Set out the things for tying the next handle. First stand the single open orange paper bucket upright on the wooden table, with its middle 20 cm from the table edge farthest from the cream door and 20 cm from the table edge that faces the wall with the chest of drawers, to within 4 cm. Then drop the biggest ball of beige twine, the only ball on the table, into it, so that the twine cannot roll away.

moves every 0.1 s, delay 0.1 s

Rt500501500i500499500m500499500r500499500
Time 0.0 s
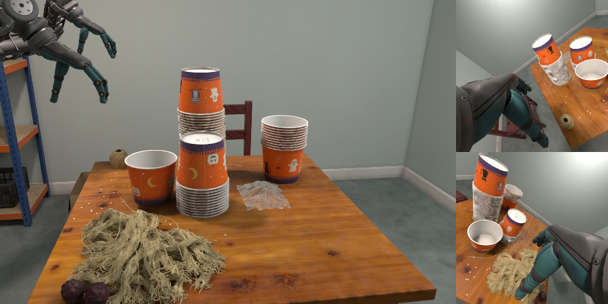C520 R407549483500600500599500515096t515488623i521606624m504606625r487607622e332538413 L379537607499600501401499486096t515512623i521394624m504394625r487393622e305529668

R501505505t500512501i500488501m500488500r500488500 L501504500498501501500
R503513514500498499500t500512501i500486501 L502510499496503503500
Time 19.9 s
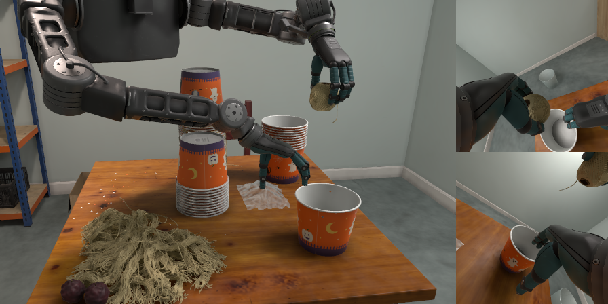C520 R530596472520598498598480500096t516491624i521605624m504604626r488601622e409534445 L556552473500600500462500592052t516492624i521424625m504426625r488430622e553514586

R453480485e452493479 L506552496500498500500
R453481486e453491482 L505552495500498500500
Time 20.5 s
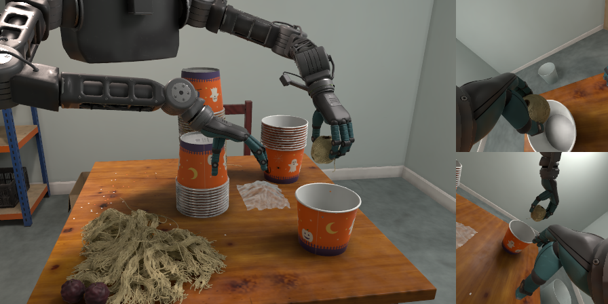C520 R500584463520598498598480500096t515488623i521606624m504606626r488606622e381528435 L559584470500600500458500591052t515492624i521424625m504426625r488430622e550524583

R488496497 L502513499
hold
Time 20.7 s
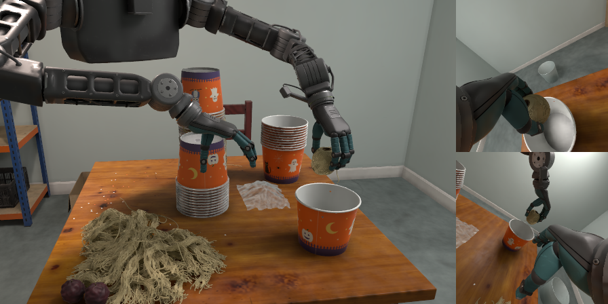C520 R497583462520598498598480500096t515488623i521606624m504606626r488606622e378526435 L560588470500600500458500591052t515492624i521424625m504426625r488430622e549526582

hold
hold
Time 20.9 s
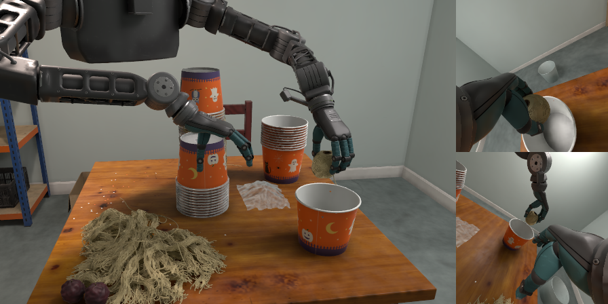C520 R497583462520598498598480500096t515488623i521606624m504606626r488606622e378526435 L560587470500600500458500591052t515492624i521424625m504426625r488430622e549526582

L500500500t501485499
hold
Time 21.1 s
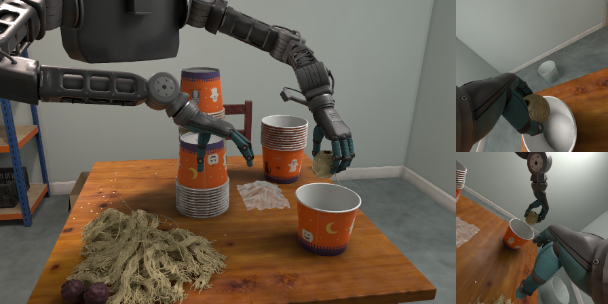C520 R497583462519598498598481500096t515488623i521606624m504606626r488606622e378526435 L560587470500600500458500591052t515492624i521424625m504426625r488430622e549526582

hold
L502511502500499500500
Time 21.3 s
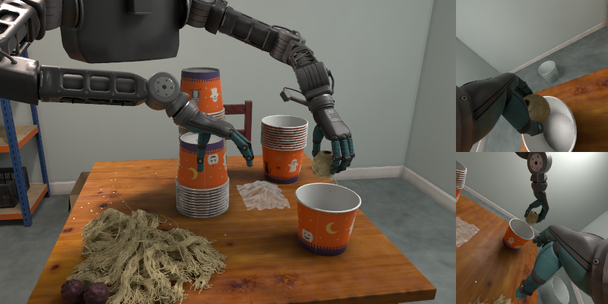C520 R497583462519598498598481500096t515488623i521606624m504606626r488606622e378526435 L560588470500600500458500591052t515492624i521424625m504426625r488430622e549526582

L505523504500498500500
L506533505
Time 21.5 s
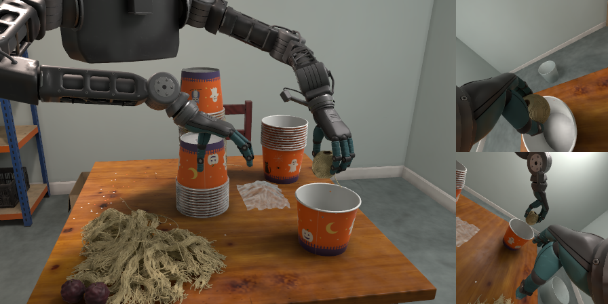C520 R497583462519598498598481500096t515488623i521606624m504606626r488606622e378526435 L561590470500600500457500590052t515492624i521424625m504426625r488430622e548527582

L506535504500499500500
L503535503500499500500
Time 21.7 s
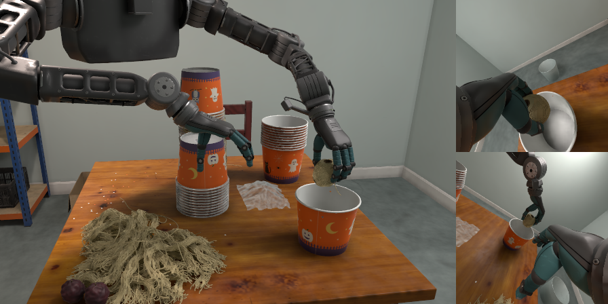C520 R497583462519598498598481500096t515488623i521606624m504606626r488606622e378526435 L562597471500600500456500590052t515492624i521424625m504426625r488430622e547530582

L501533501e494510495
L500532501e494509494
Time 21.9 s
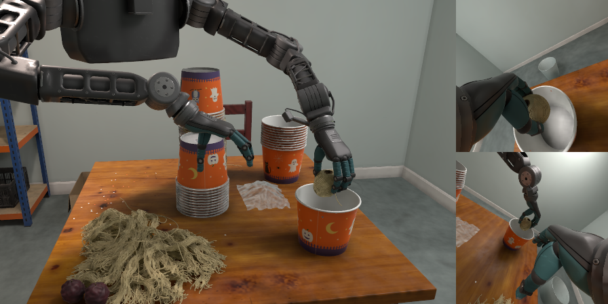C520 R497583462519598498598481500096t515488623i521606624m504606626r488606622e378526435 L562605472500600500456500590052t515492624i521424625m504426625r488430622e546533581

L500532500t502485499e493511493
L500532500e492513492
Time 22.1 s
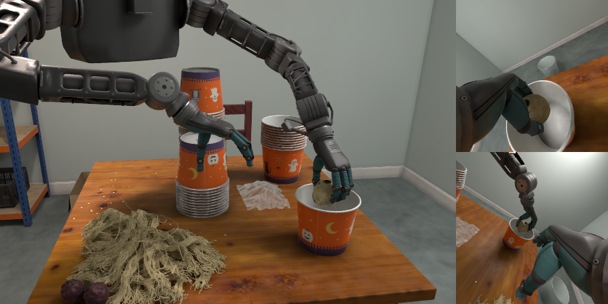C520 R497583462519598498598481500096t515488623i521606624m504606626r488606622e378526435 L562613472500600500455500590052t515492624i521424625m504426625r488430622e544535579

L500531500e492512492
L500528500
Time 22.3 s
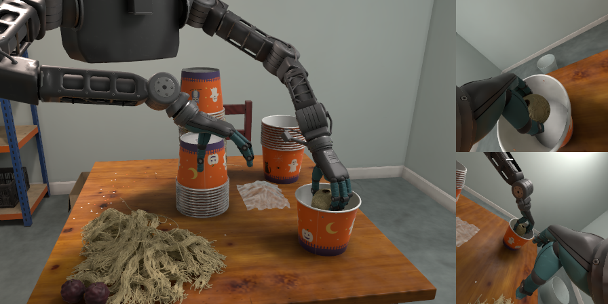C520 R497583462519598498598481500096t515488623i521606624m504606626r488606622e378526435 L562620472500600500456500590052t516492624i521424625m504426625r488430622e543537577

L500524500t500488500i500506500m500505499
L500514500t500496500i500502500m500502500
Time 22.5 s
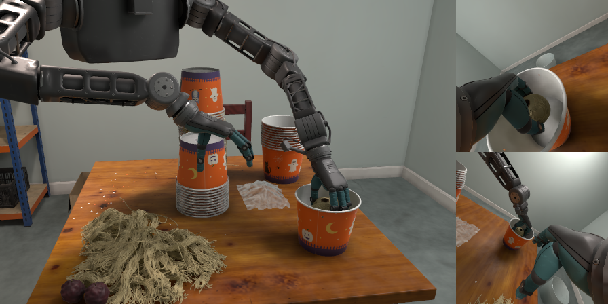C520 R497583462519598498598481500096t515488623i521606624m504606626r488606622e378526435 L562625472500600500455500590052t516492624i521424625m504426625r488430622e541539576

L500505500t500501500i500499500m500499500r500499500
Lt500503500i500497500m500497500r500496500
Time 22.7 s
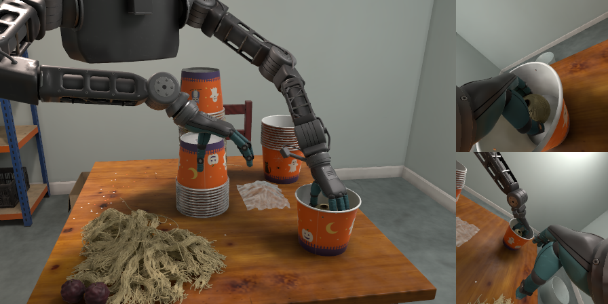C520 R497583462519598498598481500096t515488623i521606624m504606626r488606622e378526435 L562626472500600500456500590054t516493624i521424625m504425625r488430622e540540575

Lt500504500i500495500m500495500r500494500
Lt500511500i500484500m500484500r500478500
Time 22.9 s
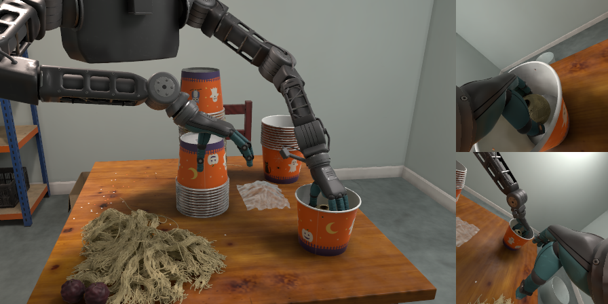C520 R497583462519598498598481500096t515488623i521606624m504606626r488606622e378526435 L562626472500600500455500590058t516495624i521421625m504423625r488428622e540540575

Lt499510500i500487500m500485500
Lt499502500
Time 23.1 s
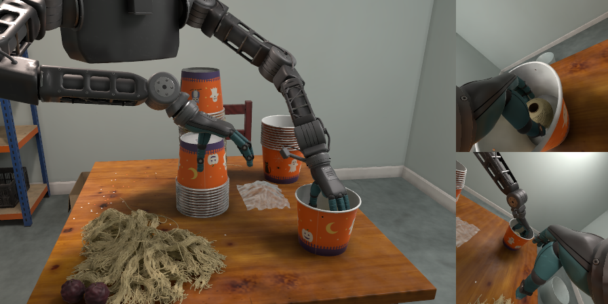C520 R497583462519598498598481500096t515488623i521606624m504606626r488606622e378526435 L562626472500600500455500590074t516502624i521412626m504414626r488415622e540540575

Lt499495500
hold
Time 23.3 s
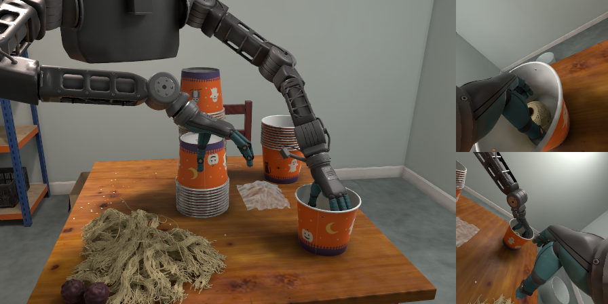C520 R497583462519598498598481500096t515488623i521606624m504606626r488606622e378526435 L562626472500600500455500590079t515502624i521408626m504408625r488407622e540540575

Lt500497500
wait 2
L500489500
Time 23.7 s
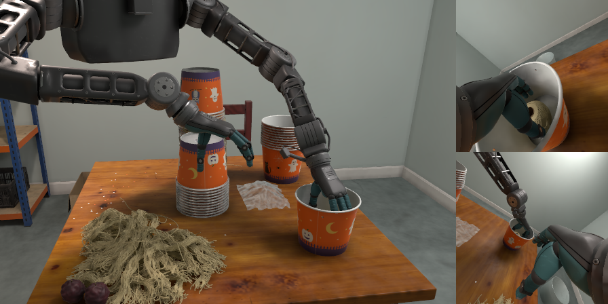C520 R497583462519598498598481500096t515488623i521606624m504606626r488606622e378526435 L562626472500600500455500590076t515499624i521408625m504407625r488407622e540540575

L500477500
L501463500
